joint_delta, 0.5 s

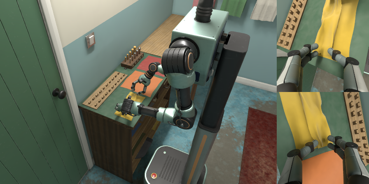R joints -16 -8 102 17 -60 -3, 428 -117 850, 44 35 -83, 90 -17 40, 24, tips 0 -21 145, 12 20 147, -12 20 147. L joints -18 -8 101 26 -58 -5, 416 91 850, 44 -46 -77, -90 -23 -38, 24, tips 0 22 145, 12 -20 146, -12 -20 147. Torso joints 861. Base. Camera -90 890 1828, 33 -68 -66, -89 -45 1

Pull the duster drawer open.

R512496509482460509499t500500500i500501500m500500500 L513501509486457514501t500500500i500499500m500500500 B500500500
